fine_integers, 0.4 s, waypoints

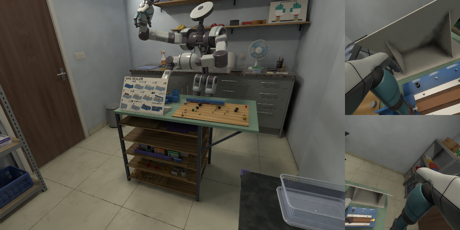R 650 -220 1494, 0 0 -100, 100 0 0, 119, tips 21 -14 152, 30 130 154, 6 130 155. L 664 -7 959, -3 -13 -99, -90 -43 8, 84, tips 22 13 152, 22 -130 153, 9 -54 93. Base. Camera 1834 1043 1395, -70 -58 -41, -63 78 -4
64982,-22050,149423,-22197,-22224,-16,11900,2126,-1359,15190,2995,12957,15361,573,13026,15452,66354,-737,95918,25578,-15962,619,8399,2229,1253,15219,2163,-12964,15272,874,-5408,9258,0,0,0

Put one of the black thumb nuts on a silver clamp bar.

64971,-22066,149432,-22196,-22223,-16,11900,2125,-1353,15192,2996,12954,15362,572,13023,15453,66146,227,97518,25435,-16184,604,7199,2195,167,15366,2163,-12360,15475,801,-5396,9247,2,3,0
